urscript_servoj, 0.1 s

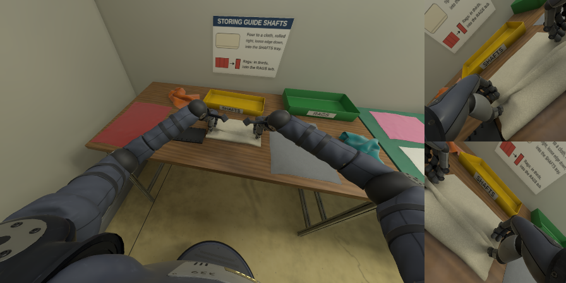R joints 67 29 -74 87 38 -65 51, 658 -93 869, 9 0 -100, 98 17 9, 20, tips 15 29 124, 21 64 125, 4 65 125, -12 64 121, -28 67 109. L joints 52 26 -49 88 30 -72 33, 662 130 869, 9 0 -100, -98 18 -9, 21, tips 15 -29 124, 21 -64 126, 4 -65 125, -13 -65 122, -28 -66 110. Torso joints 655. Base. Head 12 48. Camera 127 17 1364, 65 14 -74, 21 -98 0
servoj([1.1692, 0.5056, -1.2869, 1.5196, 0.6623, -1.1336, 0.8849]) # right
rq_move(201) # right
set_thumb([0.015, 0.029, 0.124]) # right
set_index([0.021, 0.064, 0.125]) # right
set_middle([0.004, 0.065, 0.125]) # right
set_ring([-0.012, 0.064, 0.121]) # right
set_little([-0.028, 0.067, 0.109]) # right
servoj([0.9005, 0.4565, -0.8521, 1.5314, 0.5250, -1.2516, 0.5813]) # left
rq_move(200) # left
set_thumb([0.015, -0.029, 0.124]) # left
set_index([0.021, -0.064, 0.126]) # left
set_middle([0.004, -0.065, 0.125]) # left
set_ring([-0.013, -0.065, 0.122]) # left
set_little([-0.028, -0.066, 0.110]) # left
set_torso([0.655])
set_base([0.000, 0.000, 0.0000])
set_head([0.2120, 0.8373])

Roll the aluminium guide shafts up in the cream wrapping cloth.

servoj([1.1705, 0.5005, -1.2863, 1.5082, 0.6646, -1.1293, 0.8793]) # right
rq_move(202) # right
set_index([0.020, 0.065, 0.125]) # right
set_little([-0.027, 0.067, 0.109]) # right
servoj([0.9038, 0.4533, -0.8522, 1.5206, 0.5264, -1.2471, 0.5766]) # left
set_thumb([0.015, -0.028, 0.124]) # left
set_index([0.021, -0.065, 0.125]) # left
set_little([-0.028, -0.067, 0.110]) # left
set_base([0.000, 0.000, -0.0002])
